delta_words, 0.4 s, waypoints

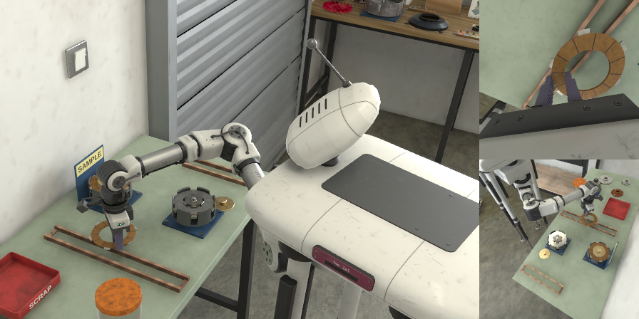R -275 1117 1269, 0 100 0, -41 0 91, 23. Base. Camera 1202, 3 55 84, 100 -6 0

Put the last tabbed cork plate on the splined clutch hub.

R right 122 up 32 away 104 ccw 6 close 23 B500500500
